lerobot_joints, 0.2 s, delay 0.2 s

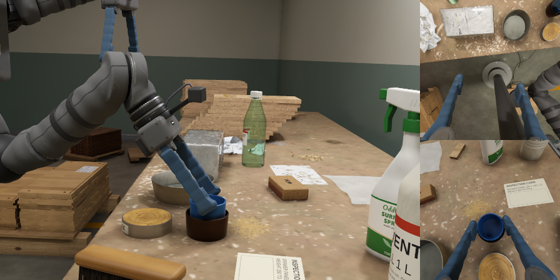R joints 24 -11 19 109 133 112 128, 616 -325 70, 58 -9 -81, -15 -99 0, 61. L joints 113 27 -94 113 -102 107 -150, 413 49 301, 0 0 -100, -36 -93 0, 124. Camera 581 -1036 309, 5 98 -19, 100 -5 3
{"right_j1.pos": 23.8, "right_j2.pos": -10.8, "right_j3.pos": 19.4, "right_j4.pos": 108.7, "right_j5.pos": 132.7, "right_j6.pos": 112.3, "right_j7.pos": 128.2, "right_grip.pos": 49, "left_j1.pos": 113.2, "left_j2.pos": 26.7, "left_j3.pos": -93.8, "left_j4.pos": 112.6, "left_j5.pos": -102.4, "left_j6.pos": 107.1, "left_j7.pos": -150.4, "left_grip.pos": 100}

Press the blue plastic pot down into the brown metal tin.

{"right_j1.pos": 22.7, "right_j2.pos": -9.6, "right_j3.pos": 18.4, "right_j4.pos": 108.1, "right_j5.pos": 134.7, "right_j6.pos": 110.8, "right_j7.pos": 130.4, "right_grip.pos": 41, "left_j1.pos": 113.2, "left_j2.pos": 26.7, "left_j3.pos": -93.9, "left_j4.pos": 112.5, "left_j5.pos": -102.4, "left_j6.pos": 107.1, "left_j7.pos": -150.5, "left_grip.pos": 100}
